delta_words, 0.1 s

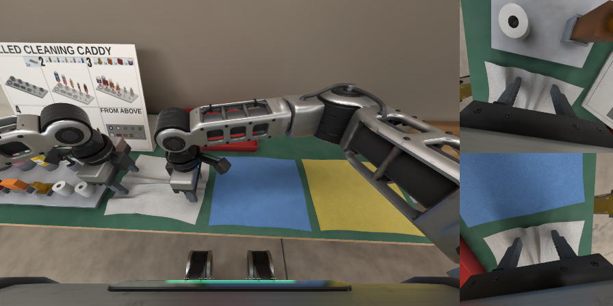R -95 397 193, 0 100 -2, -5 -2 -100, 60. L -289 397 216, 0 100 2, 5 -2 100, 60. Base. Head 0 52. Camera 411, 0 79 62, 100 0 0

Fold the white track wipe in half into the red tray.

R down 2 away 6 tipaway 0 open 4 L down 2 near 5 tipaway 0 open 4 B500500500
